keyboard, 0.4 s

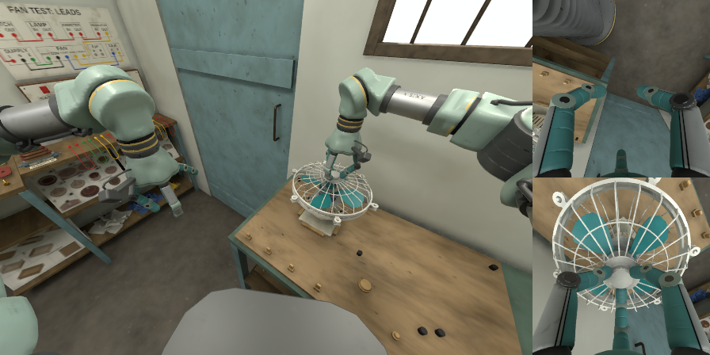R 214 348 436, 1 100 -1, -95 1 32, 29, tips 0 -23 146, 19 11 145, -19 11 145. L -229 323 286, 0 100 0, -97 0 -26, 102, tips 0 34 146, 29 -17 146, -95 -55 130. Base. Camera 593, 0 64 77, 100 0 0

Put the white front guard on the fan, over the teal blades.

R> d1 f7 x15
